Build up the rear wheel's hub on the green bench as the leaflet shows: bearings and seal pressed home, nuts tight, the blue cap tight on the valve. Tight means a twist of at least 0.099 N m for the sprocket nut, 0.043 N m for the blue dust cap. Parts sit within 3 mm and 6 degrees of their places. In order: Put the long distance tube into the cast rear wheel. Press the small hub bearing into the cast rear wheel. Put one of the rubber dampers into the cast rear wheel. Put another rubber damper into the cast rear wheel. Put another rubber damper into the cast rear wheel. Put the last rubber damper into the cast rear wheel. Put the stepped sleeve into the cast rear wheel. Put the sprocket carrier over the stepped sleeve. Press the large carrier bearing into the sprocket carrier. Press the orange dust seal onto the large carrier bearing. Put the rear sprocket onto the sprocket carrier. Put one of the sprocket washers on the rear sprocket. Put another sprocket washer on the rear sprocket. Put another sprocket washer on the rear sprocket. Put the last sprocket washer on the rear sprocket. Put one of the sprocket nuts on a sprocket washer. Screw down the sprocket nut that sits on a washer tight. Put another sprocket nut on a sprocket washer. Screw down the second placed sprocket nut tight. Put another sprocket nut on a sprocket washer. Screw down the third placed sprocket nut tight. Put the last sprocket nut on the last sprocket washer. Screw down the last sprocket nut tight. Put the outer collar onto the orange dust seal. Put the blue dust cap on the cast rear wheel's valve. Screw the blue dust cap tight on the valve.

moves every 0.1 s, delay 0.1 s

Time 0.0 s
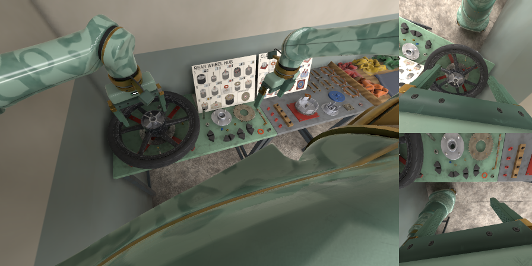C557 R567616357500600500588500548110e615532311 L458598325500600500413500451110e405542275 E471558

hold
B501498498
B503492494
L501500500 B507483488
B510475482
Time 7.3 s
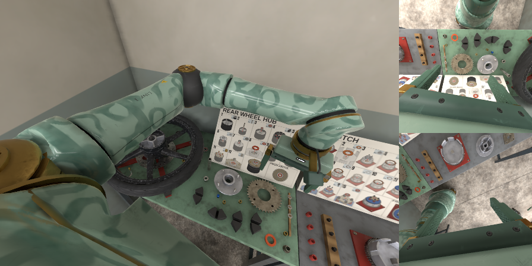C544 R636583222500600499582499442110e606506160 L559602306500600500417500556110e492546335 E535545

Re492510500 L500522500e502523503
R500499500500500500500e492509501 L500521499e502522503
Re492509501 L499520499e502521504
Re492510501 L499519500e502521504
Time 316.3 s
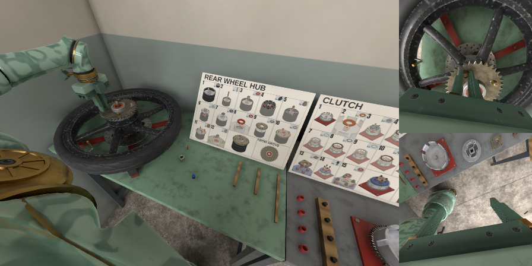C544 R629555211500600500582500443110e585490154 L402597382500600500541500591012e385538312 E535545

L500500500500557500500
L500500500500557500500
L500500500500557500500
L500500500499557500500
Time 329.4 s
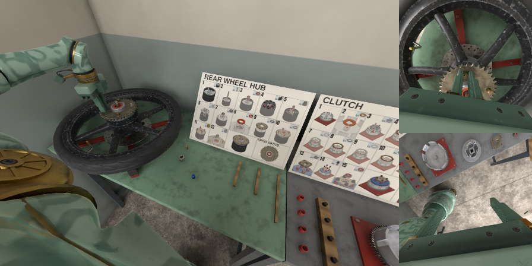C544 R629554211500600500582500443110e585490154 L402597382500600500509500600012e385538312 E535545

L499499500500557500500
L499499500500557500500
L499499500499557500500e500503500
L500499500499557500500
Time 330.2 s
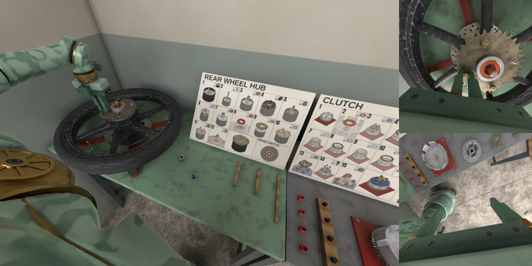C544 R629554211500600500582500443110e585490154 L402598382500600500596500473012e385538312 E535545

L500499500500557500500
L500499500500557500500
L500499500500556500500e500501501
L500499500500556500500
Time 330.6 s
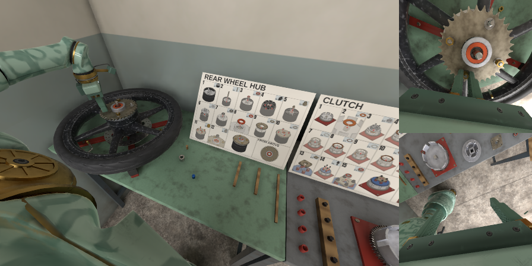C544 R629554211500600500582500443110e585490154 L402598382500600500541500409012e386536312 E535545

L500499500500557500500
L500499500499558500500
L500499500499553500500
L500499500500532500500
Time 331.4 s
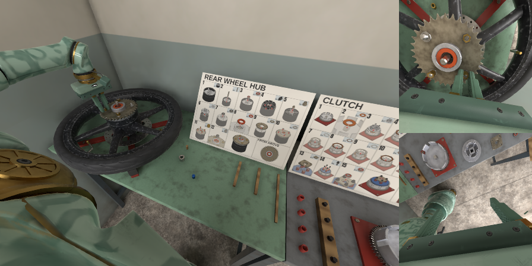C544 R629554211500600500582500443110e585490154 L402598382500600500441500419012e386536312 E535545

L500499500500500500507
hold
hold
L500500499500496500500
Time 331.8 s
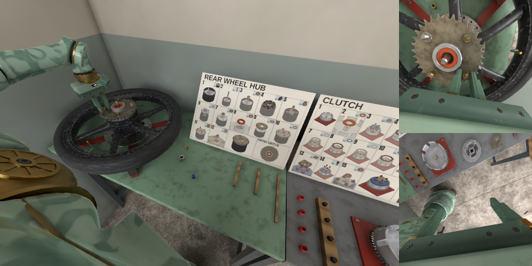C544 R629554211500600500582500443110e585490154 L402598382500600500441500419019e386536312 E535545

L500500499500475500500
L499499499500453500500
L499500500500443500500e500504501
L500500500501442500500
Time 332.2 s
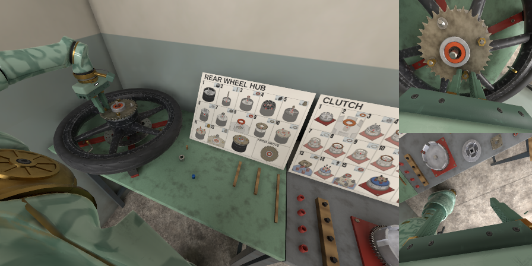C544 R629554211500600500582500443110e585490154 L402598382500600500485500401019e386536312 E535545

L500500500501441500500
L500499499500441500500
L500499500500442500500
L500500500500441500500
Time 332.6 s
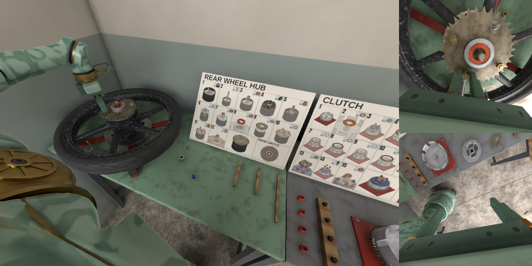C544 R629554211500600500582500443110e585490154 L402597382500600500568500427019e385537312 E535545

L500500500500441500500
L500500500501442500500
L500499499501441501500e498504498
L500499499500442500500
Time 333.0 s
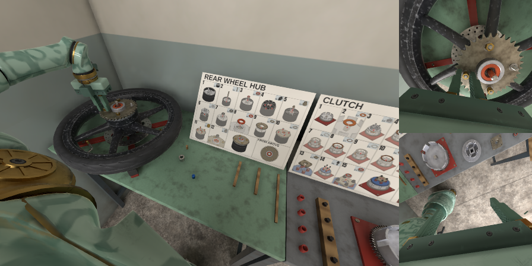C544 R629554211500600500582500443110e585490154 L402598382500600500600500508019e385537312 E535545

L500500500500442500500
L500501500500442500500
L500499500501442500500
L499499499500441500500
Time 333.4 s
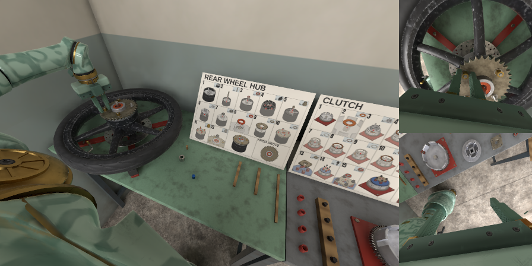C544 R629555211500600500582500443110e585490154 L402598382500600500557500582019e385539312 E535545

L500499499500441500500
L500500500500442500500
L500500500500442500500
L500500500500441500500
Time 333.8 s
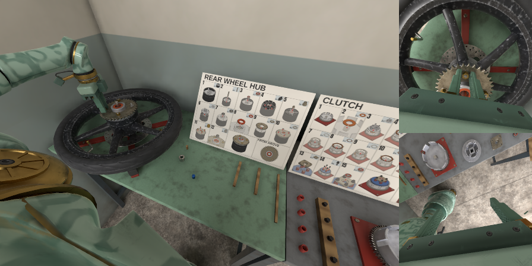C544 R629555211500600500582500443110e585490154 L402598382500600500471500596019e385539312 E535545

L500499500500441500500
L500499499500443500500
L500500499500450500500
L500500500501460500481
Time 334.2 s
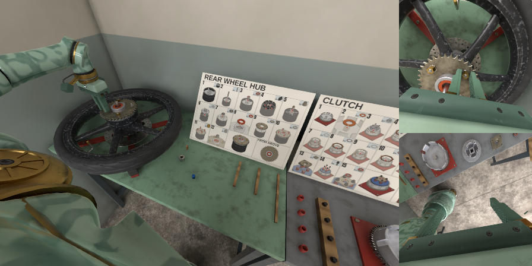C544 R629555211500600500582500443110e586490154 L402598382500600500408500539019e385539312 E535545

L500500500500476500500
hold
hold
hold
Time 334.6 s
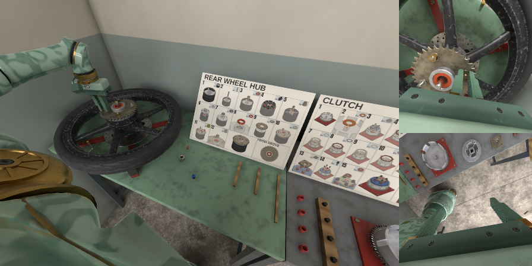C544 R629555211500600500582500443110e585490154 L402598382500600500401500510012e385539312 E535545

hold
L500499500500524500500
L500499500500548500500
L500499500500556500500e499502499
L500499500500557500500
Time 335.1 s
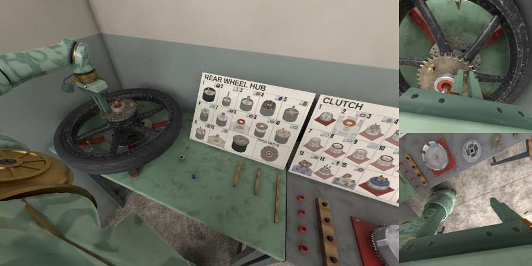C544 R629555211500600500582500443110e586490154 L402598382500600500416500554012e385538312 E535545

L500499500500557500500
L500499500500556500500
L500499500500557500500
L500499500500557500500
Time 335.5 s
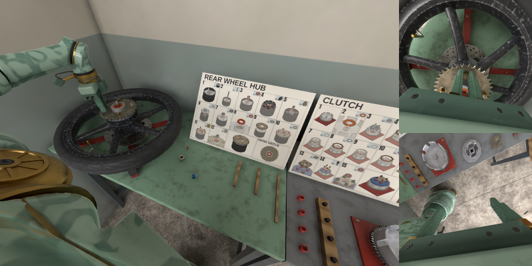C544 R629554211500600500582500443110e585490154 L402598382500600500487500599012e385539312 E535545

L500499500500557500500
L500499500500557500500
L500499500500557500500
L500499500500556500500
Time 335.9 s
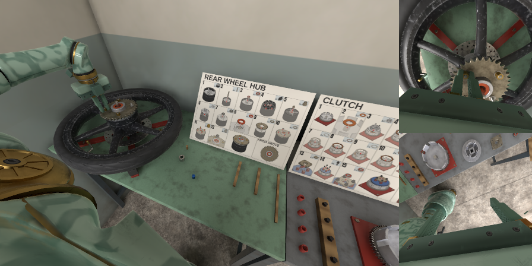C544 R629554211500600500582500443110e585490154 L402598382500600500568500574012e385538312 E535545

L500499500500557501500
L500499500500556501500e500502501
L500499500499557500500
L500499500499557500500
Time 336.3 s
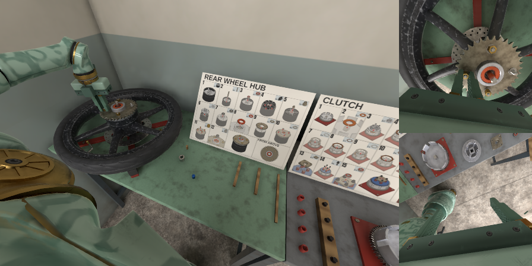C544 R629554211500600500582500443110e585490154 L402598382500600500600500496012e385537312 E535545

L500499499500557500500
L500499500500556500500
L500499500500556500500
L500499500500557500500
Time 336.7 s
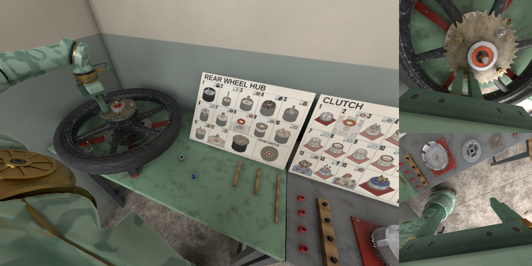C544 R629554211500600500582500443110e585490154 L402598382500600500562500421012e386537312 E535545

L499499500500557500500e499502499
L499499500500554500500
L500499500500545500500
L500499500500532501500
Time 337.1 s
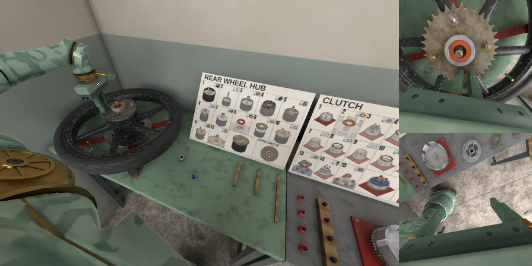C544 R629555212500600500582500443110e586490154 L402598382500600500485500401012e385537312 E535545

L500499500500518501500
L500499500500507500500
hold
hold
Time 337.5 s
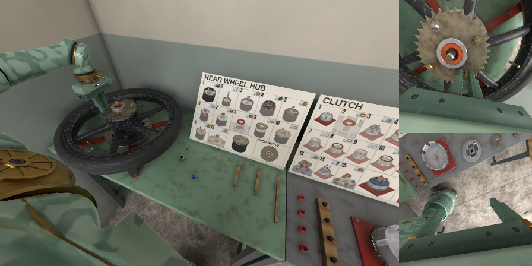C544 R629555211500600500582500443110e586490154 L402598382500600500463500407013e386537312 E535545

hold
L500499500500501500510
L500499500500501500507
hold
L500500499
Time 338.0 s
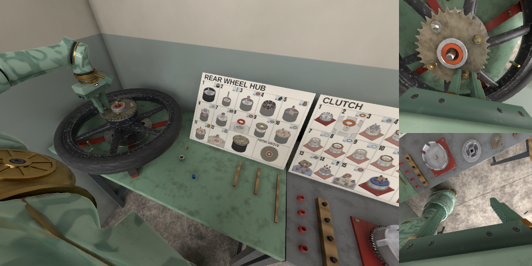C544 R629555211500600500582500443110e586490154 L402598383500600500463500407020e386537312 E535545

L500497499
L500490499
L505480501500499500506
L515469502500498500500
L530469504500497500500
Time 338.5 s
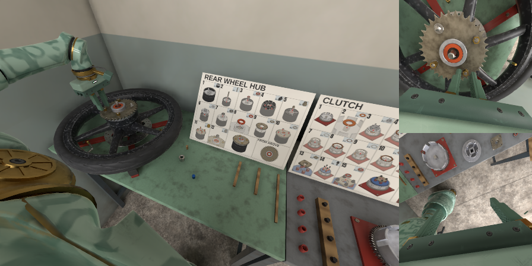C544 R629555212500600500582500443110e586490154 L403593383500600500463500407026e386537312 E535545

L546478507499497500500
L556492508499497500500
L560505509500496500500e529528529
L559518509500496500500e528519524
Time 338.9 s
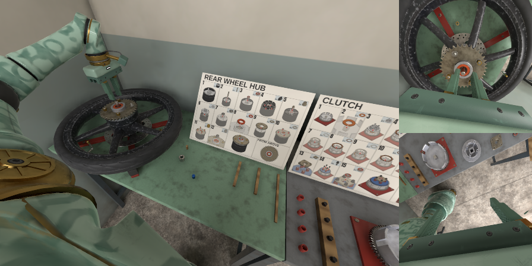C544 R629555212500600500582500443110e586490154 L421584385500600500467500405026e393547321 E535545

L553529507500497500500e526516520
L544541506500497500500
L534550505501497500500
L524555503501497499500
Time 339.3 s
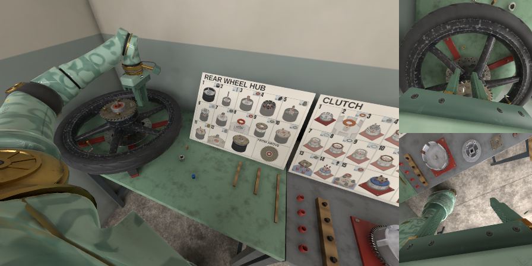C544 R629555211500600500582500443110e585490154 L444596388499600500473499404026e404555330 E535545

L515554501500497499500
L508549500500497500500
L504541500501497500500
L501530499
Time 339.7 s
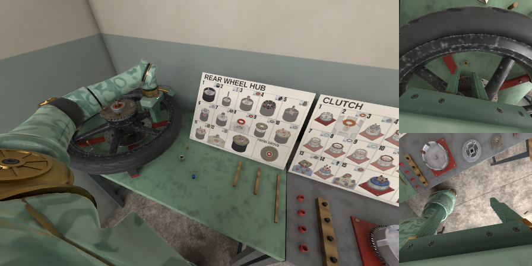C544 R629555211500600500582500443110e585490154 L452618390499600499477499403026e410566331 E535545

L500518499
L499509499
hold
L500501500
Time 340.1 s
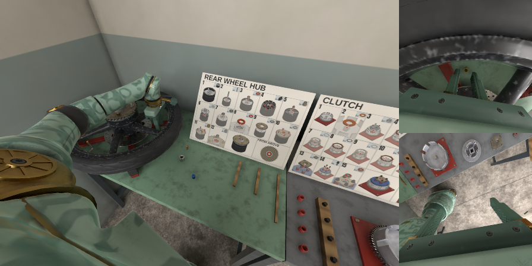C544 R629555211500600500582500443110e585490154 L452628389500600500479500402026e411570330 E535545

L500500500
hold
hold
hold
L499504499500496500496
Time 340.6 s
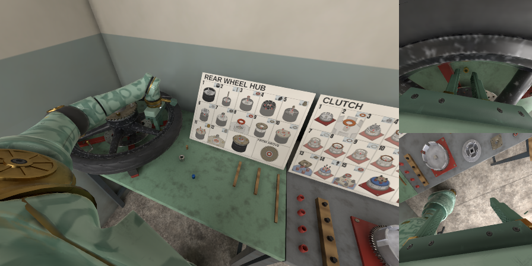C544 R629555211500600500582500443110e585490154 L452628389500600500479500402026e411570330 E535545

L498509498500493500500
L499511499500494500500
L499511499500497500500
L499510499
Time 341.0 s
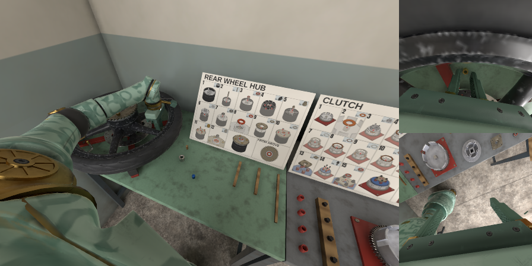C544 R629555211500600500582500443110e585490154 L452631389500600500486500401022e411572329 E535545

L500508499
L500504500500500500497
L500501500500500500485
hold
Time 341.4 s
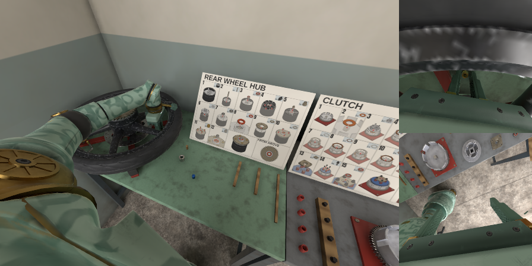C544 R629555211500600500582500443110e585490154 L451635389500600500487500401019e412574329 E535545

hold
L500500500
L500499500
L500493500
L500486500500498500500
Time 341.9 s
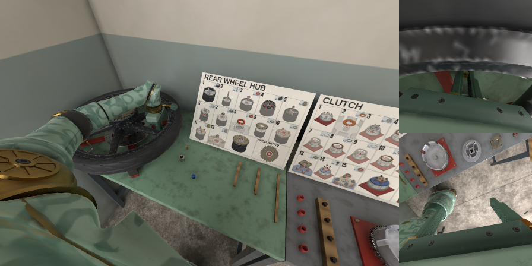C544 R629555211500600500582500443110e585490154 L452635389500600500487500401012e412574329 E535545

L500481499500490500500
L499478499500481500500
L499478500500470500500
L500479500500461499500e496489502
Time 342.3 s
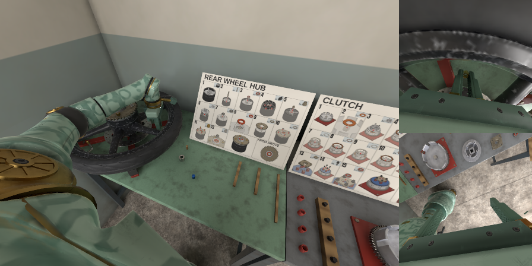C544 R629555211500600500582500443110e585490154 L451627389499600500502500400012e410571329 E535545

L500479500500458500500
L499479500500458500500e497489502
L499480500500458500500
L498480500500458500500e498491502
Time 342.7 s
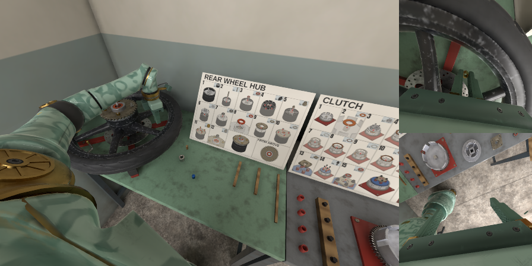C544 R629555211500600500582500443110e585490154 L451618389500600500560500420012e409566330 E535545

L497481500500458500500e497491501
L496481500500458500500e497491501
L495481500500458501500e497491500
L494481501500458501500e497490500
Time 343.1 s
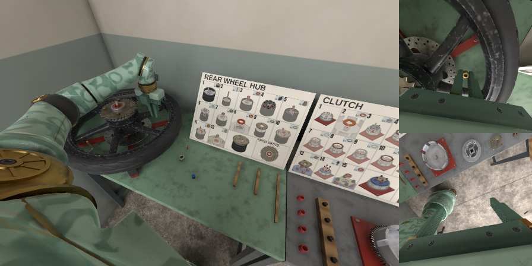C544 R629554211500600500582500443110e585490154 L450609389500600500596500472012e408562330 E535545

L494482501501458500500e497491500
L493482500500458500500e496492499
L491481500500458500500e496491500
L490482501500458500500e495489499
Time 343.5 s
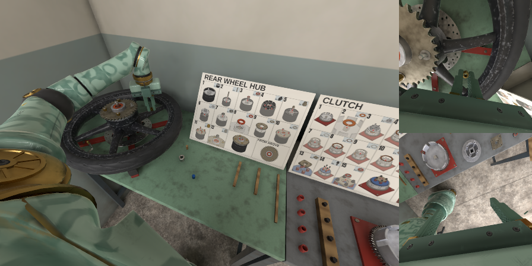C544 R629555211500600500582500443110e586490154 L447601389500600500593500536012e406558331 E535545

L488481501500458500500e496490499
L486481501500458500500e495489498
L486484501500458501500e495491497
L486486501500458501500e495492497
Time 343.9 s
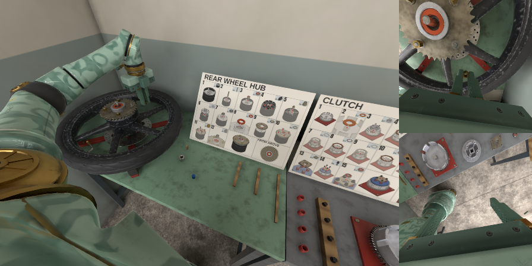C544 R629554211500600500582500443110e585490154 L442593390500600500552500585012e404554330 E535545

L486490501500458500500e495494497
L486493501500458500500e495497496
L486496501500458500500
L486499501500459501500
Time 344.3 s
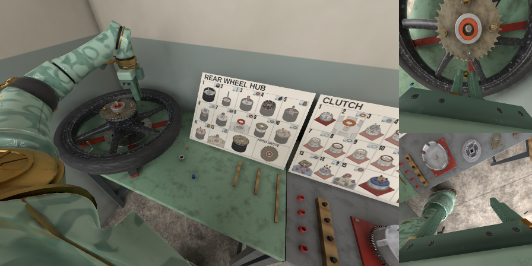C544 R629555211500600500582500443110e585490154 L436589391500600500490500600012e402551329 E535545

L484503501500460501500e494498495
L483506501501464500500e492497494
L486506501501470500500
L491505500500477500500
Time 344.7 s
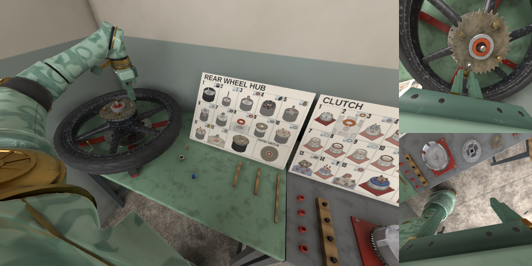C544 R629555211500600500582500443110e585490154 L429590391500600500435500576012e400550327 E535545

L495504501500485500500
L497504500501493500500
L499503499500498500500
L499500500500499500500
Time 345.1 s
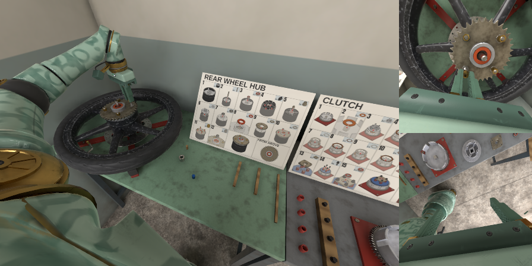C544 R629555211500600500582500443110e585490154 L427592392500600500419500558012e399551326 E535545

hold
hold
hold
L501502499
L501504499
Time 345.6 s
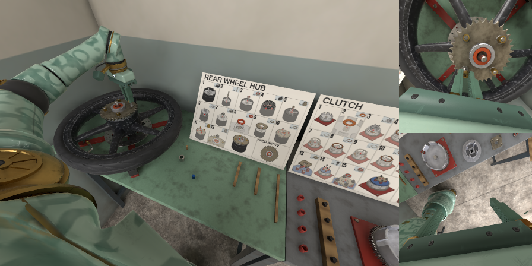C544 R629555211500600500582500443110e586490154 L426592392500600500418500557012e399551326 E535545

L500505500
L500504500
L500504499
L500504500
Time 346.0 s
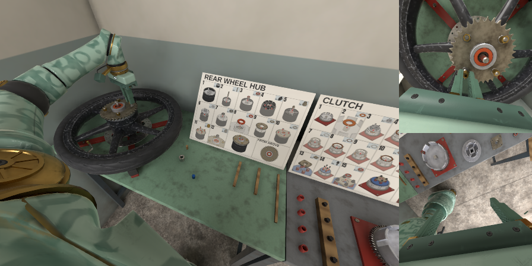C544 R629555211500600500582500443110e586490154 L427594392500600500418500557012e399552326 E535545

L500504500
L500504500
hold
hold
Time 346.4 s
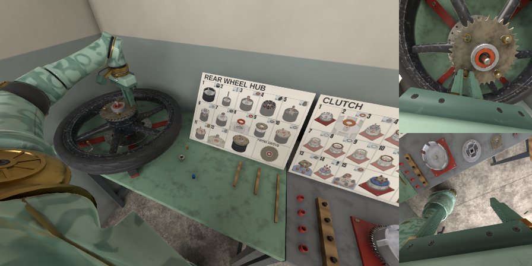C544 R629555211500600500582500443110e585490154 L427596392500600500418500557012e398552326 E535545

L499501500500525500500
L499501499500549500500
L499501499500556500500
L499501499499557500500
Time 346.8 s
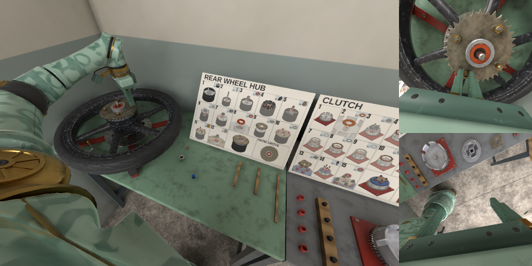C544 R629555212500600500582500443110e585490154 L427596392500600500444500583012e398551326 E535545

L499501500499558500500
L499501500500558500500
L499501500500557500500
L499501500500557500500
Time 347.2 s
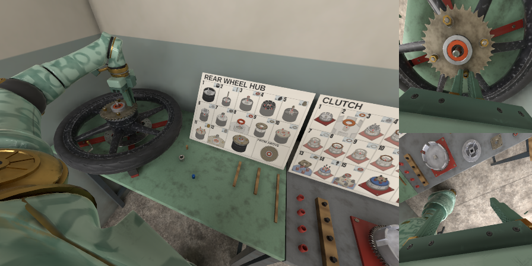C544 R629555212500600500582500443110e585490155 L427596391500600500527500596012e398550326 E535545

L498501500500558500500
L498501500500558500500
L498501501500557500500
L499501501500557500500
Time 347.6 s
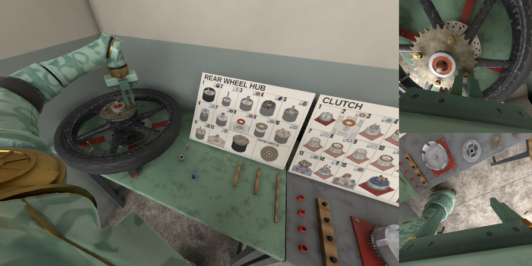C544 R629555212500600500582500443110e585490155 L427596391500600500591500541012e397549325 E535545

L499501501500557500500
L499501501499558500500
L499501501500558500500
L499501501500557500500
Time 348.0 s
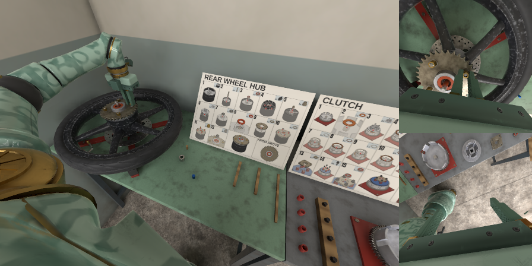C544 R629555212500600500582500443110e585490154 L427596391500600500590500456012e397548325 E535545

L499501501500557500500
L500501501500557500500
L500501501500557500500
L500501501499557500500
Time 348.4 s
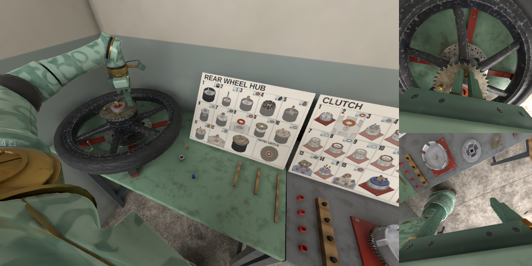C544 R629555212500600500582500443110e585490154 L426596392500600500524500403012e397548325 E535545

L500501501499557500500
L500501500500553500500
L500501500500533500500
hold
